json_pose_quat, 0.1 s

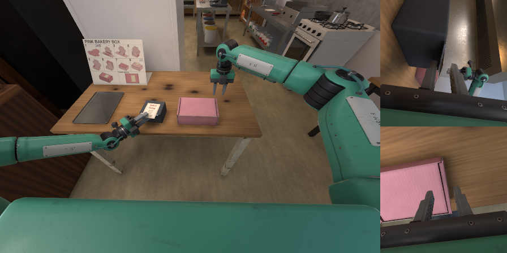R 709 -141 152, -1 0 -100, -2 -100 0, 36. L 592 245 79, 75 -66 1, -1 0 100, 24. Base. Camera 132 3 577, 62 1 -78, 2 -100 0
{"right": {"position": [0.709, -0.141, 0.152], "rotation": [0.001, 1.000, -0.009, -0.004], "gripper": 0.036}, "left": {"position": [0.592, 0.245, 0.079], "rotation": [0.646, 0.643, 0.286, 0.296], "gripper": 0.024}, "base": [0.000, 0.000, 0.000]}

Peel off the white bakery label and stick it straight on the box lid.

{"right": {"position": [0.714, -0.142, 0.152], "rotation": [0.001, 1.000, -0.009, -0.005]}}
